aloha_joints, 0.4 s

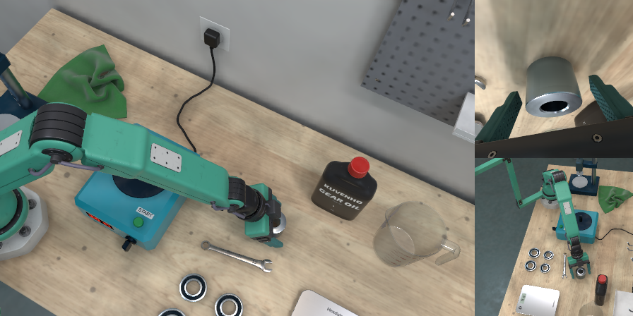R joints 17 44 93 13 0, 594 -181 28, 48 -15 -87, 29 96 0, 87. Camera 380 -448 1017, 16 41 -90, 96 -29 4
[0.295, 0.765, 1.618, 0.234, 0.002, 0.79]

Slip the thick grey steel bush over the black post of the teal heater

[0.296, 0.767, 1.617, 0.232, 0.001, 0.43]
